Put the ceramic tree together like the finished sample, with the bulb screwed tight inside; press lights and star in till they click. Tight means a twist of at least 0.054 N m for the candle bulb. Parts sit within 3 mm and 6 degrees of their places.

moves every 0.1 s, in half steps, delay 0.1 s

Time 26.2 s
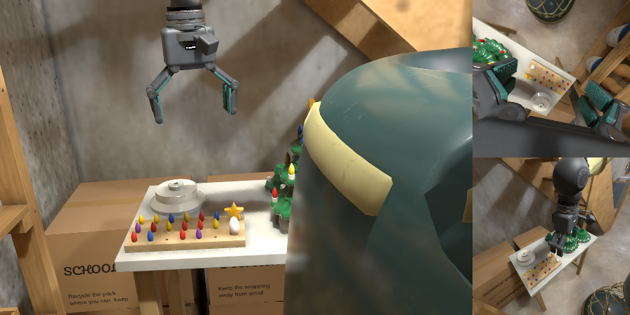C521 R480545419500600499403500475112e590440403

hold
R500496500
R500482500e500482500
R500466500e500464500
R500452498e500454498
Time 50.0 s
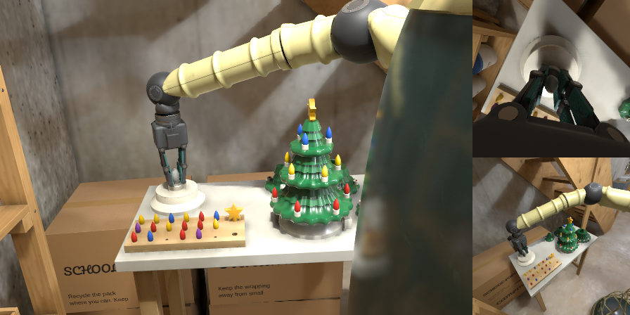C521 R454605494500600500595500533018e559515443

hold
R501500498500528500497e491484495
R501500498500570500500
R501500498500594500500
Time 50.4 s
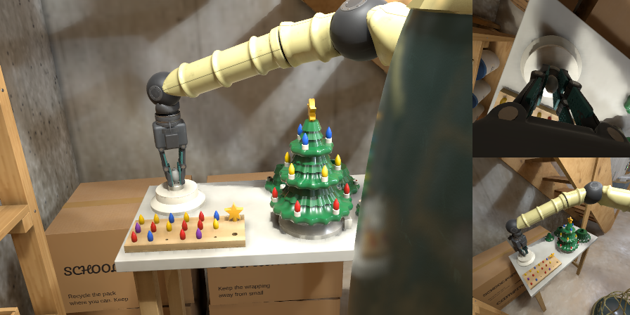C521 R454605494500600500597500525018e558514442

R500500500500602500500
R500500500500604500500e490486492
R500500500500606500500
R501500498500606500500
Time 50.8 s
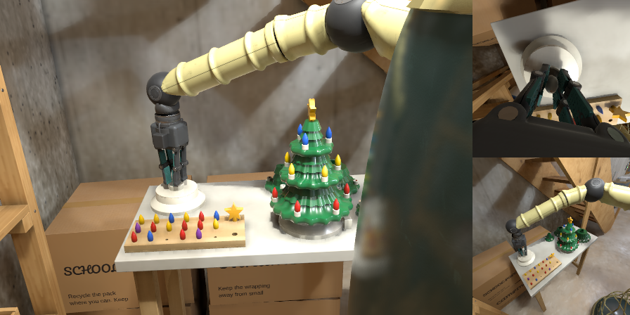C521 R454605494500600500583500444018e555510440

R501500498502608501500e489478490
R501500498502608501500
R500498500500608500500
R500498500500608500500e485482489
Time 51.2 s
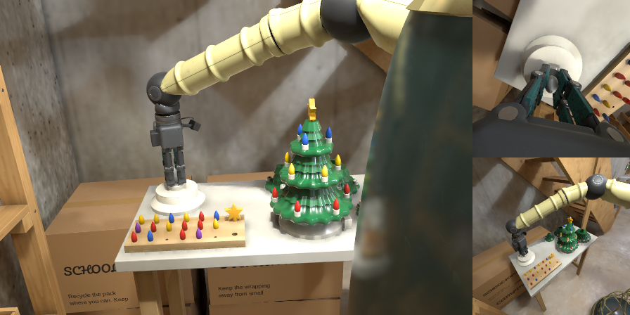C521 R454605494500600500517500401018e553505438

R501498498500608500500
R500498500500606500500
R500498500500608500500
R501498498502608501500e483480486
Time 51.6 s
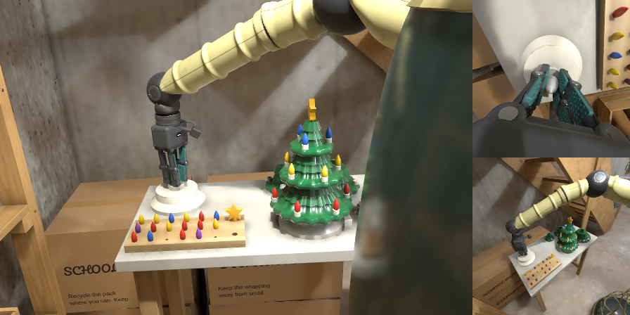C521 R454605494500600499440499420018e549501436

R501498498502606501500
R500498500500610500500
R500498500500612500500
R500498500500612500500e479482481
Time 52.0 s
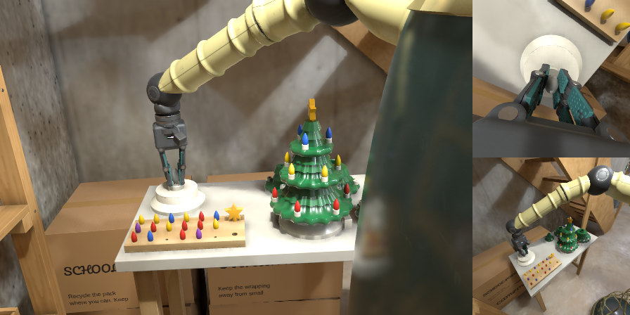C521 R454606494500600500401500490018e544497432

R500498500500612500500
R500498500500614500500
R500498500502614501500e472482476
R500498500502612501500
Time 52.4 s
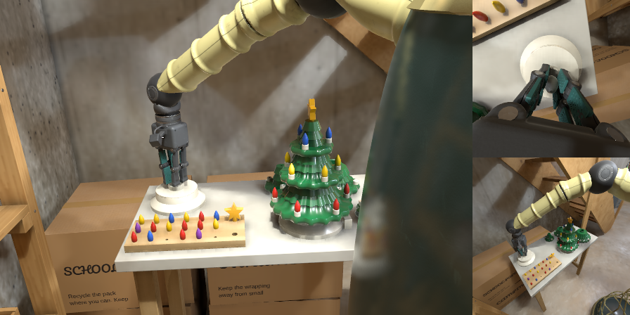C521 R454606494500600499427500568018e539493427

R500498500500610500510
R500496500500582500500
R500496500503538499500
hold
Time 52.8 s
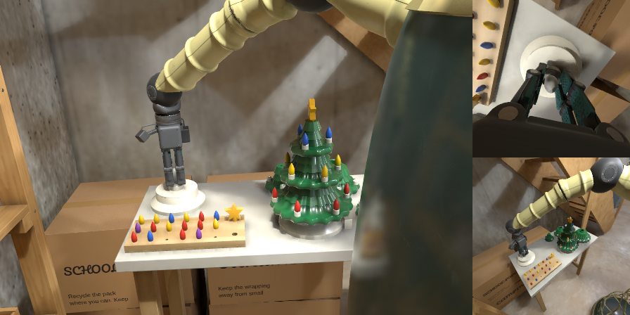C521 R454605494500600500487500599028e533491423

R501502498500498500500
R501502498500468500500e515504513
R500500500500424500500
R500498500500396500500
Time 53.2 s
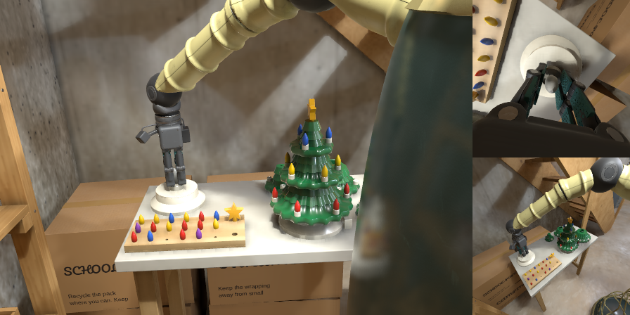C521 R454606493500600500471500596028e533491423

R500500500501388498500
R498500499501388498500e529518526
R500500500498388499500
R502500501498388499500
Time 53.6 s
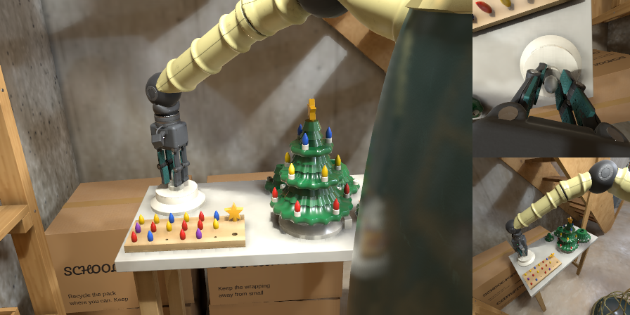C521 R453605493500600500409500542028e539493428

R501500498500388500500e527518521
R499500497501388498500
R500502500501390498500
R500500500500392500500e525522521
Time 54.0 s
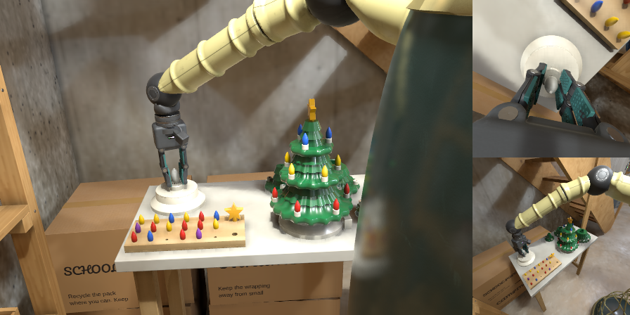C521 R453605493500600500408500460028e545497432

R501500498498394499500
R500500500498394499500
R498500499500392500500e524526518
R499500497500392500500
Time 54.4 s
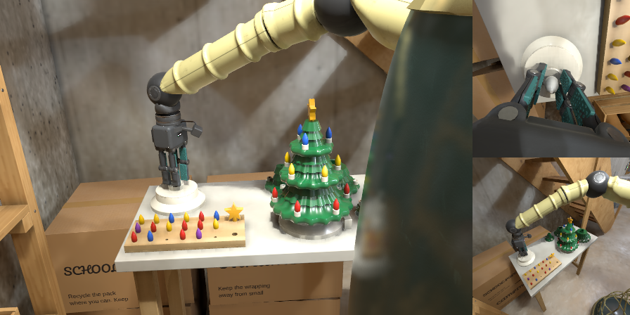C521 R454605494500600500466500406028e549502436

R502502501501394498500e518526514
R500500500500392500500
R499502497500394500500
R500498500500396500500e512516508
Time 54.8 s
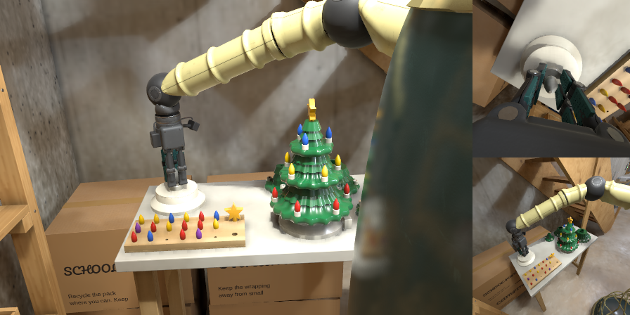C521 R454606494500600500545500411028e554507439

R500498500501396498500
R500500500501396498500e508522509
R499502497500398500500
R500500500500398500500
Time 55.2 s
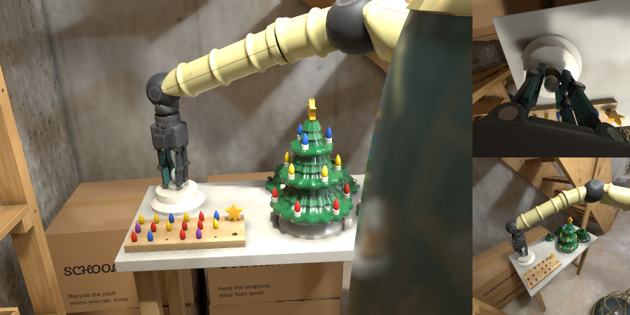C521 R454605494500600500595500469028e556511441

R500498500500398500500e510518508
R500500500498420499500
R500502500500462500500
hold
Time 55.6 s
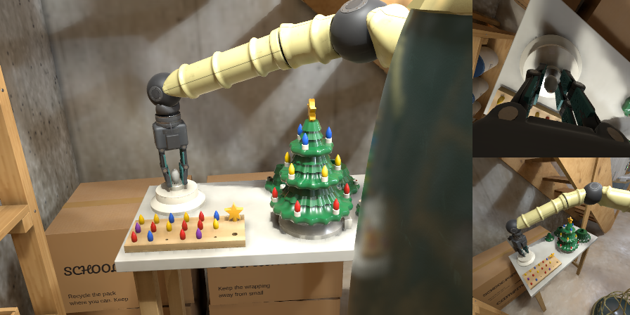C521 R454606494500600500595500532028e558515442

hold
hold
hold
R500500500500500500488
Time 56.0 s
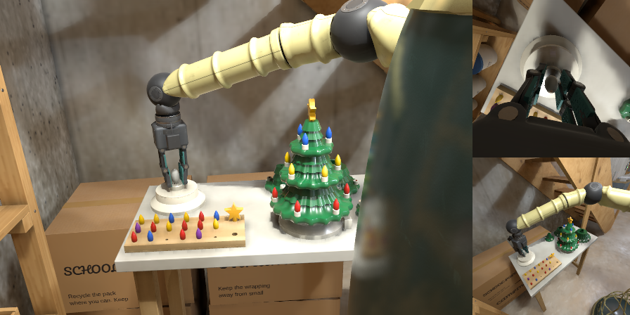C521 R454606494500600500595500533028e558515442

hold
hold
hold
R500500500500508500500
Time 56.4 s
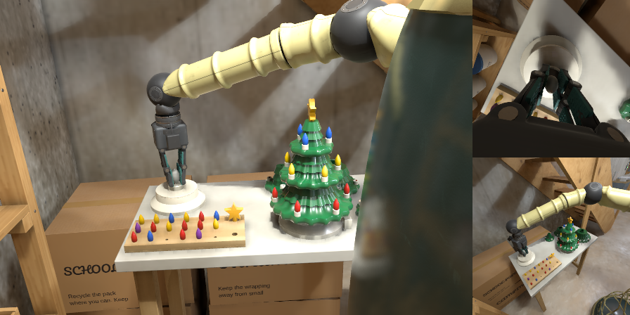C521 R454605494500600500595500533018e558515442

R500500500500544500497
R500500500500582500500e491488495
R500500500500598500500
R500500500500602500500e489488494
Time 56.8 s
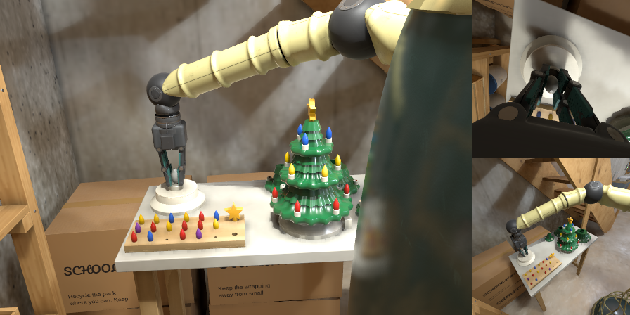C521 R454606494500600500600500492018e557513442

R500500500500604500500
R500500500500602500500
R500500500500604500500e492482491
R501500498502604501500
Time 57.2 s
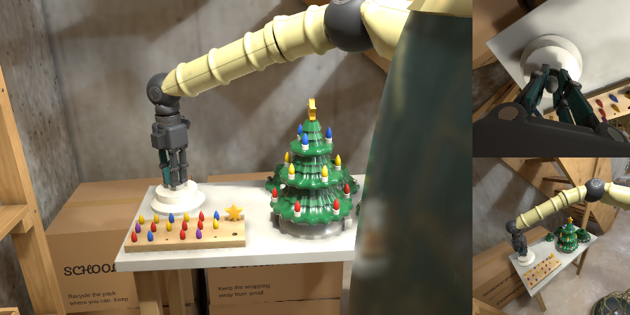C521 R454606494500600499565500424018e555510440

R501500498502602501500e492482493
R500500500500604500500
R500500500500602500500
R501500498500602500500e487482489
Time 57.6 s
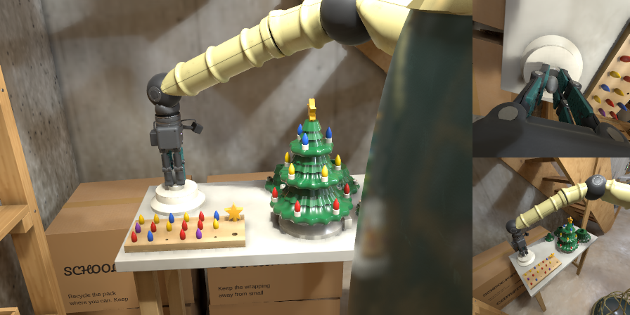C521 R454606494500600500493500400018e553506439

R501500498500602500500
R500498500500602500500
R501498498500602500500e483480486
R501498498500604500500
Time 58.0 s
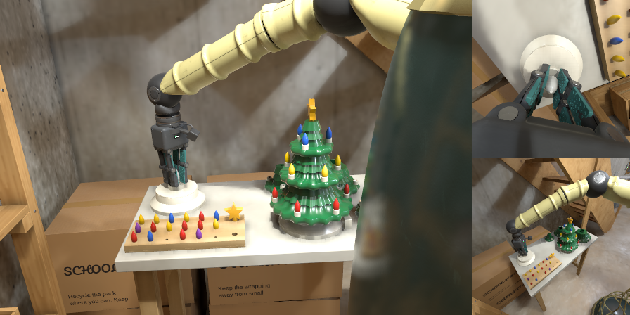C521 R454606494500600500425499434018e549502436

R501498498500604500500
R501498498502600501500e480480485
R500498500502586501500
R500498500500570500500
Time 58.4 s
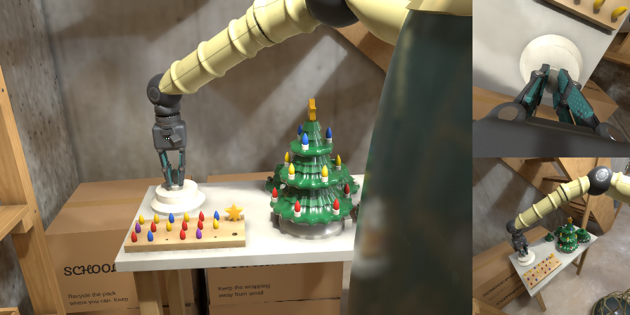C521 R454606494500600500400500503018e545498433

R500498500500558500500
R500498500500548500500
R500498500500542500500e497498497
R500498500500538500500
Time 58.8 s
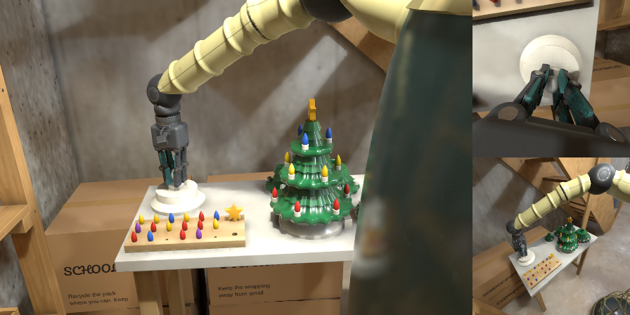C521 R454606494500600500410500544018e542495430

R500498500500536500500
R500498500500532500500
R500498500502522501500
R500498500502514501500
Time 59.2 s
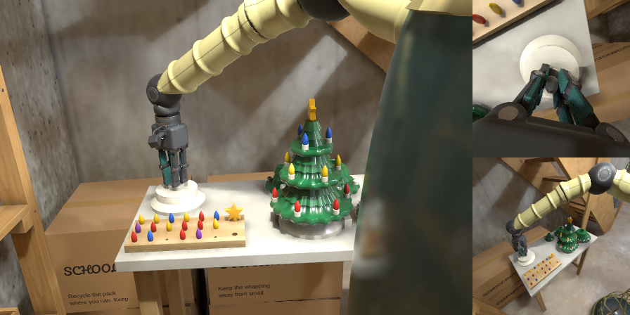C521 R454606494500600500422500563019e540495429

R500498500500510500500
R500498500500510500500
R500498500500510500500
R500498500500510500500
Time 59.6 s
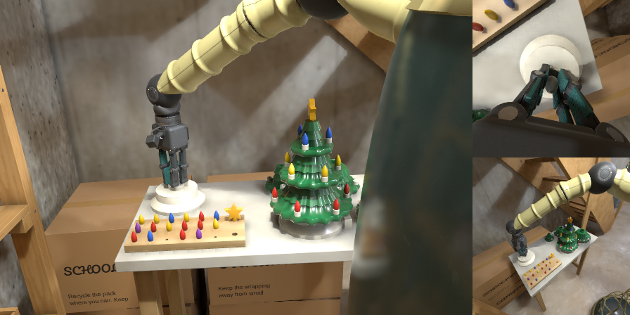C521 R454606494500600500429500570018e540494428

R500498500500510500500
R500498500500508500500
R500498500502508501500
R500498500502508501500
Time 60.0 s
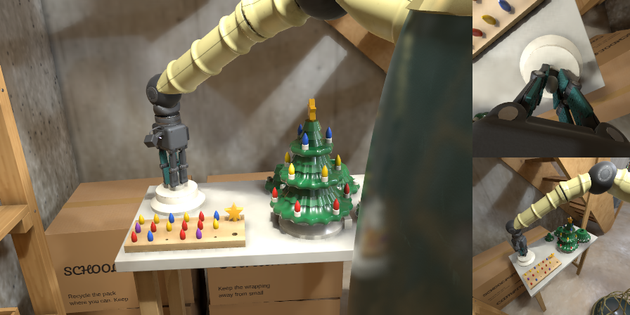C521 R454606494500600500433500575018e539494428

R500498500500508500500
R500498500500508500500
hold
hold
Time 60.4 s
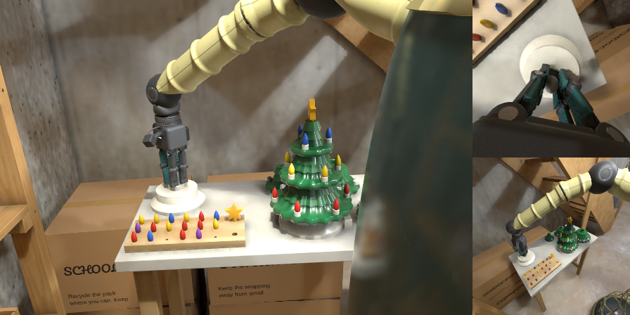C521 R454606494500600500437500578018e539494427

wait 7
R500496500
hold
hold
R500496500499516502500
R500496500499528502500
R500496500500530500500
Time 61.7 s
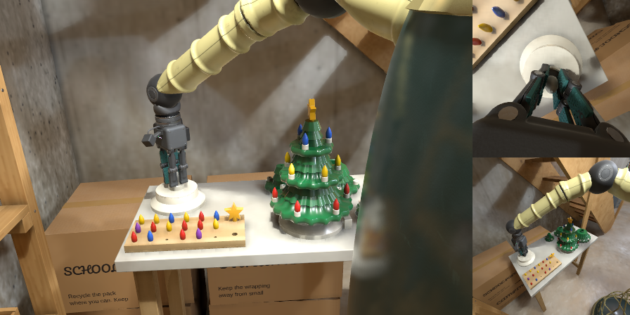C521 R454606494500600500444500583019e538493427

R501496498502528501500
R501496498502522501500
R500496500500514500500
R500498500500510500500
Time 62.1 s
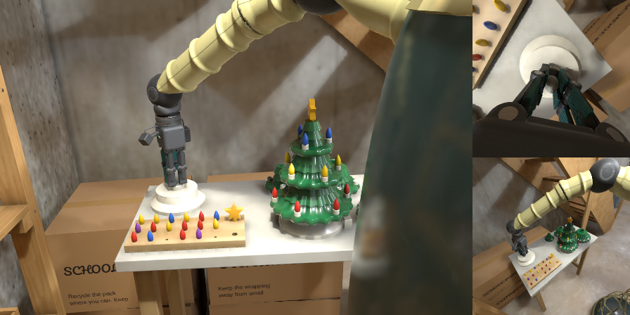C521 R454606494500600500459499591018e537492426

R500498500500510500500
R500498500500510500500
R500498500500512500500
R500498500500516500500e503498499
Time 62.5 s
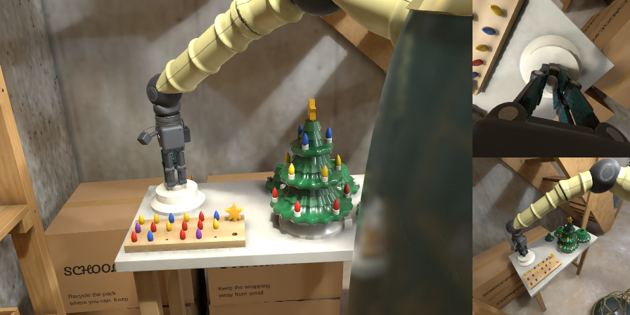C521 R454606494500600500465500594018e536492425

R500498500500520500500
R500498500502514501500
hold
hold
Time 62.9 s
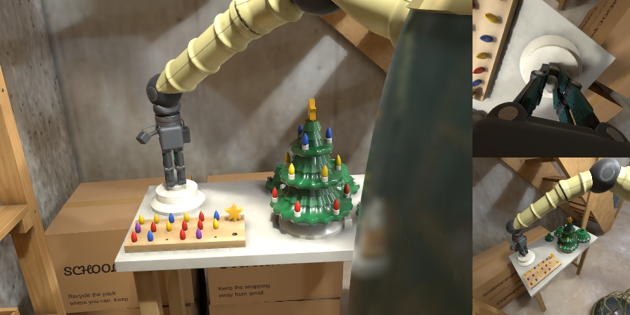C521 R454606494500600500475500597018e536492425

hold
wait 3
R500498500500514500500
R500498500500528500500
R500498500500532500500
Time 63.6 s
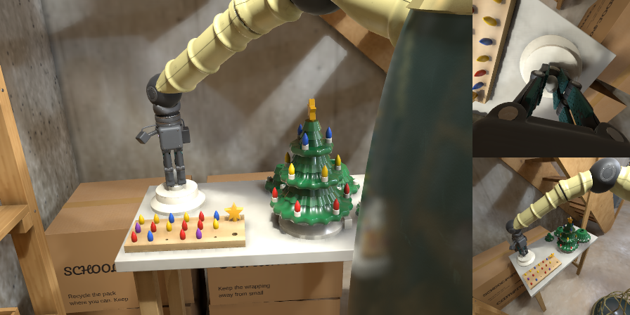C521 R454606494500600500482500598019e535492425

R500498500500528500500
R500498500500520500500
R500498500502512501500
R500498500502508501500
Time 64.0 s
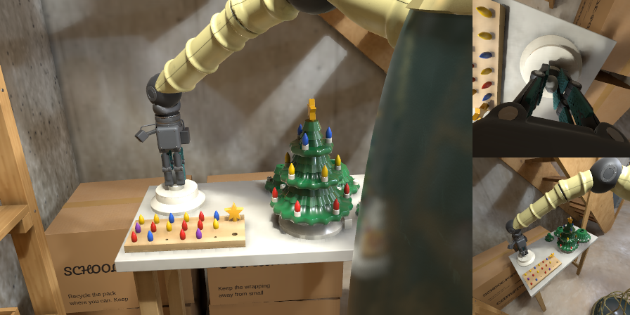C521 R454606494500600500498500600019e533491423

R500498500500508500500
R500498500500510500500
R500498500500508500500
R500500500500498500500
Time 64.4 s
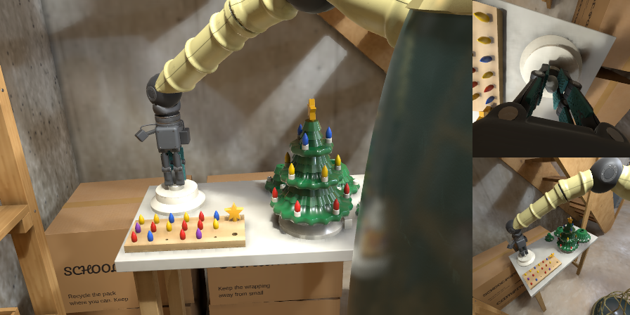C521 R454606494500600500505500600018e533491423

hold
hold
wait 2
R500500500500500500515
hold
